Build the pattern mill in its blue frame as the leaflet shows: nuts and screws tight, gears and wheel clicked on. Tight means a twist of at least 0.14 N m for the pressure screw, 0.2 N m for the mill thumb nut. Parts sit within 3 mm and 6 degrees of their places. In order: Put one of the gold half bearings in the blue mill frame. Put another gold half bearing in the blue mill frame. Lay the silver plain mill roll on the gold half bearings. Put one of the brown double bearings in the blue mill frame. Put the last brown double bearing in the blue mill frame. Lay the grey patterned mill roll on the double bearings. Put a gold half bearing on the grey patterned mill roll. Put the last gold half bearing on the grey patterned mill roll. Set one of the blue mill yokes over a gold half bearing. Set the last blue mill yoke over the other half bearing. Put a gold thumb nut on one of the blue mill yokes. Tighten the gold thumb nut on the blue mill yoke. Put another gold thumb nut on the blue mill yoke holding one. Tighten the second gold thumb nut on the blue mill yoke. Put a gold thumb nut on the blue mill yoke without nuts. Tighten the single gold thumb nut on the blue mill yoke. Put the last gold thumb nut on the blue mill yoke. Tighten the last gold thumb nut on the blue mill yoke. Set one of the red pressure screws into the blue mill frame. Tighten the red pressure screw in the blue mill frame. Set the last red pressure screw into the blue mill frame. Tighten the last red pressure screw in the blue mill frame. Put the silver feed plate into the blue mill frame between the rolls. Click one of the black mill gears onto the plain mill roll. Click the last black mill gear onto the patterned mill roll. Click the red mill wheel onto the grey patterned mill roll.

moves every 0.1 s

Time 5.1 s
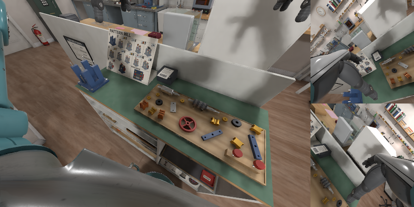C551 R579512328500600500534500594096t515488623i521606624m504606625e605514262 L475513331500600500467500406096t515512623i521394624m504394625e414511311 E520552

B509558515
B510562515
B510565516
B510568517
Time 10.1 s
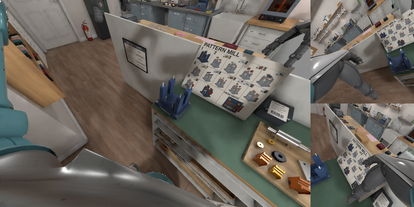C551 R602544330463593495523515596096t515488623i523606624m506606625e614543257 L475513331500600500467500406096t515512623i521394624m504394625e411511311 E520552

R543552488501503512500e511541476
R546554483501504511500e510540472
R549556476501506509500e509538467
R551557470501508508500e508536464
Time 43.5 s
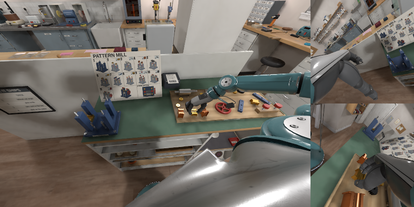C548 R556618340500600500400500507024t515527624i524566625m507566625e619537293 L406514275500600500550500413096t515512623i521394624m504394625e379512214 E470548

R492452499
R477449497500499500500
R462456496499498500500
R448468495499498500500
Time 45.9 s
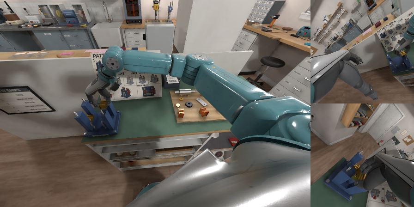C547 R440587327500600500400500491024t515527624i524566625m507566625e536547331 L406514275500600500550500413096t515512623i521394624m504394625e379512214 E470548

hold
R500500500500500500500
hold
hold
R501499500
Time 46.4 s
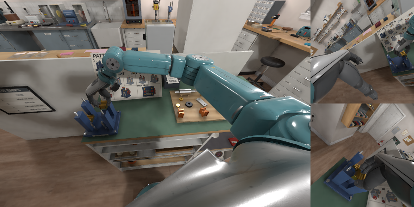C547 R440588327500600500400500491024t515527624i524566625m507566625e535548330 L406514275500600500550500413096t515512623i521394624m504394625e379512214 E470548

hold
R500499500
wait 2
R500500500
R500502500501500499500
R500503500502500499500
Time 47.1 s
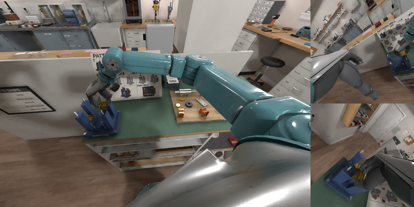C547 R440588327501600501400501491024t515527624i524566625m507566625e535548330 L406514275500600500550500413096t515512623i521394624m504394625e379512214 E470548

R500503500
R500503500
R501504500
R500504500
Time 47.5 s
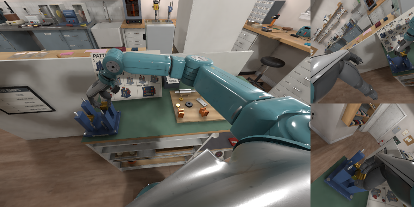C547 R441590327501600502400501491024t515527624i524566625m507566625e535548330 L406514275500600500550500413096t515512623i521394624m504394625e379512214 E470548

R500504500
R500503500
hold
Rt503520494i498490497
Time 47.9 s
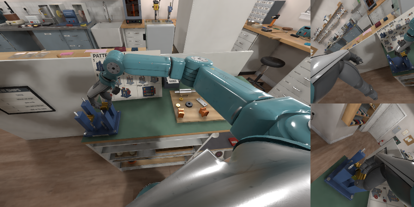C547 R440591327501600502400501491024t515527624i524566625m507566625e535549330 L406514275500600500550500413096t515512623i521394624m504394625e379512214 E470548

hold
hold
R500507500e501499500
R500515500
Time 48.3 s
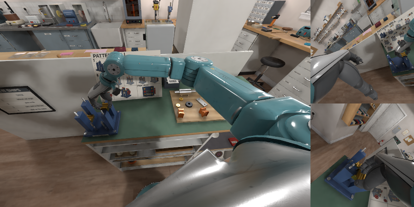C547 R440593327501600502400501491024t516527624i524566625m507565625e535549330 L406514275500600500550500413096t515512623i521394624m504394625e379512214 E470548

R501523500
R501528500
R501530500
R501529500500501500500
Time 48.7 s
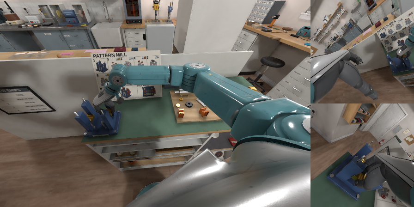C547 R441605327501600501400501491024t516527624i524566625m507566625e536554329 L406514275500600500550500413096t515512623i521394624m504394625e379512214 E470548

R501524500
R501518500
R501512500
R501508500
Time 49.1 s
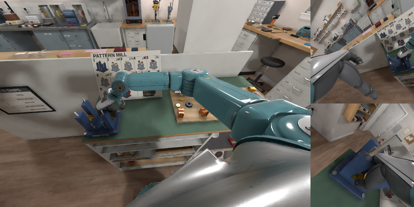C547 R441612327501600501400501491024t515527624i524566625m507566626e536559328 L406514275500600500550500413096t515512623i521394624m504394625e379512214 E470548

hold
hold
hold
R501500500t501510498i499495499m500495499
Rt501500500i500499500m500499500
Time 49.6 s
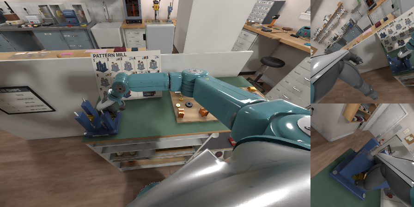C547 R441612327501600502400501491024t515527624i523566626m507566626e536559328 L406514275500600500550500413096t515512623i521394624m504394625e379512214 E470548

Rt500499500i500501500m500501500
Rt500499500i500501500m500501500
Rt500498500i500502500m500502500
Rt500497500i500502500m500502500
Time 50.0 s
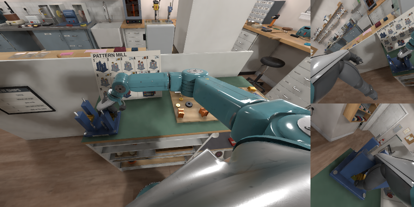C547 R441612327501600502400501492029t515525625i524568626m507569626e536559328 L406514275500600500550500413096t515512623i521394624m504394625e379512214 E470548

Rt500496500i500505500m500505499
Ri500503500m500504499
hold
Rm499500500
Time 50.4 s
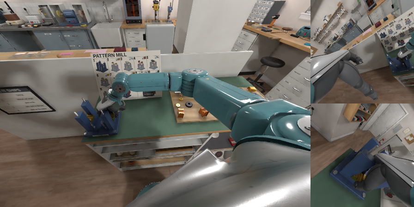C547 R441612327501600502400501492036t515521625i524572626m506573625e536559328 L406514275500600500550500413096t515512623i521394624m504394625e379512214 E470548

Rm500499500
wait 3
R500490500t500495500i500505500m500505500
R500478500t500492500i500508500m500508500
R499462500
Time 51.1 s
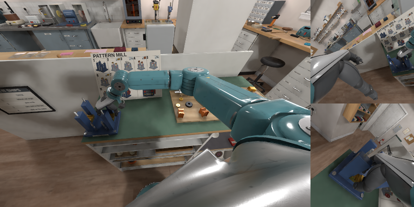C547 R441608327501600502400501491045t515517625i524577626m507577625e536557329 L406514275500600500550500413096t515512623i521394624m504394625e379512214 E470548

R500450500499501499500e499473505
R503440502499504499500e502466506
R510440505500508500500e508466506
R527457514500515500500
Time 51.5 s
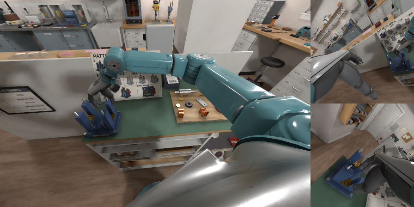C547 R443585328501600501400501497052t515513625i524580626m507580625e538545331 L406514275500600500550500413096t515512623i521394624m504394625e379512214 E470548

R545478524500522500500
R556496530500525500500
R558505531500525500500
R558510531499525500500e554501495
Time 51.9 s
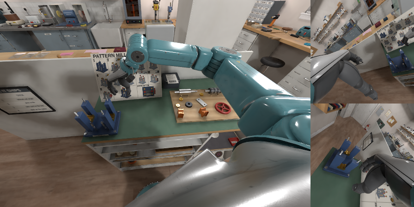C547 R463581339501600501405501531052t515513625i524580626m507580625e558543333 L406514275500600500550500413096t515512623i521394624m504394625e379512214 E470548

R557512531499525500500e553500491
R558513531500525500500
R558513530500525500500
R557513530500525500500
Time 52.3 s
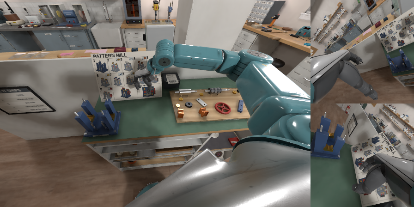C547 R488586352500600500422500563052t515513625i524580626m507580625e579544328 L406515275500600500550500413096t515512623i521394624m504394625e379512214 E470548

R557513530500525499500
R557513531500526499500
R557512531500526500500
R557513530500525500500
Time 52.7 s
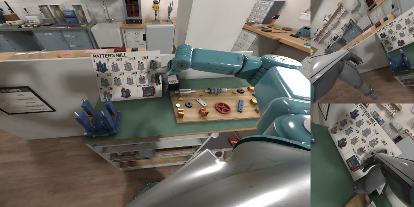C547 R512591365500600500451500587052t515513625i524580626m507580625e594545320 L406515275500600500550500413096t515512623i521394624m504394625e379512214 E470548

R557513530500524500500
R552511528500523500500
R545510524500520500500
R533507517500515499500
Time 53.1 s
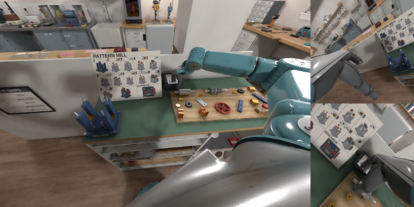C547 R534596377499600499482500598052t515513625i524580626m507580625e602544314 L406515275500600500550500413096t515512623i521394624m504394625e379512214 E470548

R523505512500510499500
R516504509500506500500
R515506508500503500500
R523514512
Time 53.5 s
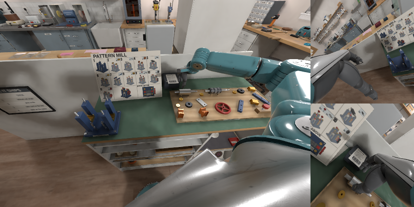C547 R542598381499600499492501600052t515513625i524580626m507580625e603544313 L406515275500600500550500413096t515512623i521394624m504394625e379512214 E470548

R531524516
R526527513501501500500
R514523507
R504516502e499501501
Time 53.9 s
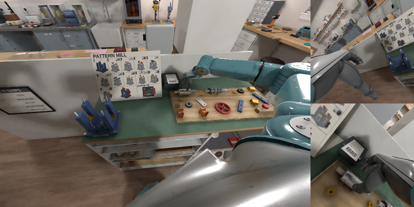C547 R552608386499600500493500600052t515513625i524580626m507580625e605546311 L406514275500600500550500413096t515512623i521394624m504394625e379512214 E470548

R500511500e498500502
R500505501500500500500e499500501
Re499501501
hold
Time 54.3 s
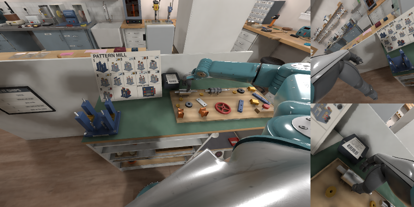C547 R552611386499600500493500600052t515513625i524580626m507580625e605545311 L406514275500600500550500413096t515512623i521394624m504394625e379512214 E470548

hold
hold
hold
R500510500
R500519500
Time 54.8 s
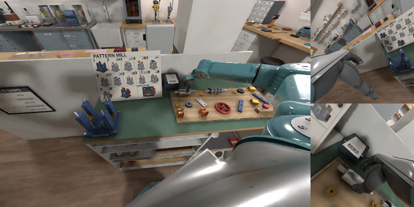C547 R552614386500600500493500600052t515513625i524580626m507580625e605546312 L406514275500600500550500413096t515512623i521394624m504394625e379512214 E470548

R500522500
R500518500
R500513500
R500509500
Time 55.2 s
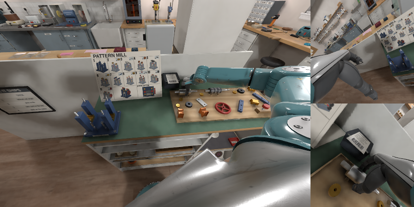C547 R552620386499600500493500600052t515513625i524580626m507580625e603548312 L406514275500600500550500413096t515512623i521394624m504394625e379512214 E470548

hold
hold
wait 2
R500500500t500504500i500497500m500497500
Rt500510500i500491500m500491500
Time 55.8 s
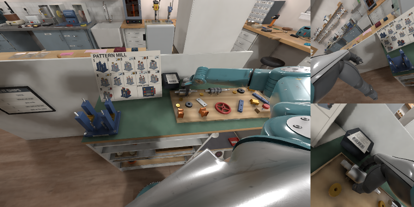C547 R552621386499600500493500600048t515515625i524578626m507578625e603549312 L406514275500600500550500413096t515512623i521394624m504394625e379512214 E470548

Rt500513500i500487500m500488500
Rt500512500i500486500m500488500
Rt501506499i500495499m499497499
Rt502523493i498488496m499491495
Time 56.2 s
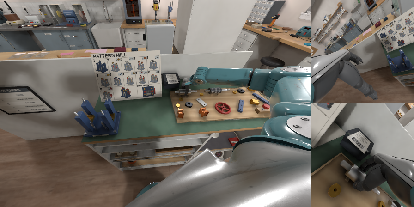C547 R552621386499600500493500600037t515520625i524572626m507572626e603549312 L406514275500600500550500413096t515512623i521394624m504394625e379512214 E470548

Rt504538485i497481493m499484492
Rt504542483i497478493m499481492
Rt505542483i497476492m499479492
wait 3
R500489500
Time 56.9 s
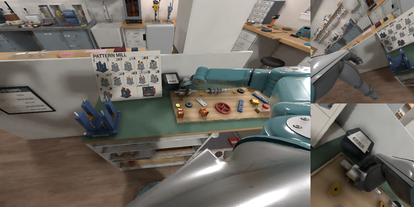C547 R552621386499600500493500600035t515522624i523571626m506572625e603549312 L406514275500600500550500413096t515512623i521394624m504394625e379512214 E470548

R500477500
R496457500501500500500
R490442496
R476440489
